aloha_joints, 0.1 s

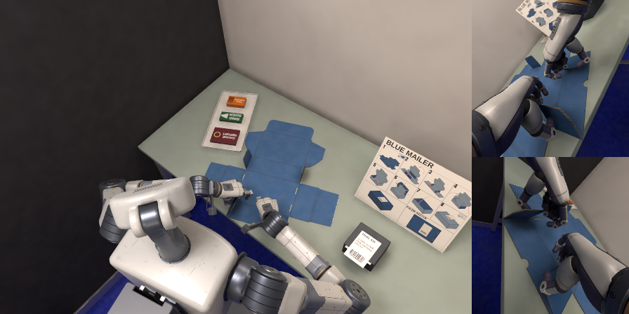R joints 26 39 -63 122 17 -57 34, 418 -38 19, 11 9 -99, 76 63 15, 29, tips 16 17 107, 16 78 107, 6 44 74, -10 40 66, -21 39 60. L joints 30 46 -62 123 30 -51 23, 424 68 41, 11 -10 -99, -67 73 -15, 34, tips 8 -14 107, 16 -78 108, 6 -49 75, -10 -40 66, -22 -39 60. Torso joints 742. Base. Camera -145 -382 1352, 47 35 -81, 45 -89 -12
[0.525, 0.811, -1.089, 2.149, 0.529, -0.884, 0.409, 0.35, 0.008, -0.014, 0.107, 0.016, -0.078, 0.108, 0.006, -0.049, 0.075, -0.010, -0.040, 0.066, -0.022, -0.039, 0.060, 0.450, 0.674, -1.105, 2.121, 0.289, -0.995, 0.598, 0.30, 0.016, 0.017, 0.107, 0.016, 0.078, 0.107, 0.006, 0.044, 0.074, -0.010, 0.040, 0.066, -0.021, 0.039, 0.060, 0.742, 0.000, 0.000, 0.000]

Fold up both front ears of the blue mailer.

[0.457, 0.794, -1.080, 2.087, 0.451, -0.841, 0.461, 0.30, 0.017, -0.017, 0.107, 0.016, -0.078, 0.108, 0.006, -0.043, 0.072, -0.010, -0.040, 0.066, -0.021, -0.039, 0.060, 0.427, 0.644, -1.099, 2.098, 0.234, -1.016, 0.632, 0.31, 0.017, 0.016, 0.107, 0.016, 0.078, 0.107, 0.006, 0.044, 0.073, -0.010, 0.040, 0.066, -0.021, 0.039, 0.059, 0.740, 0.000, 0.000, 0.000]
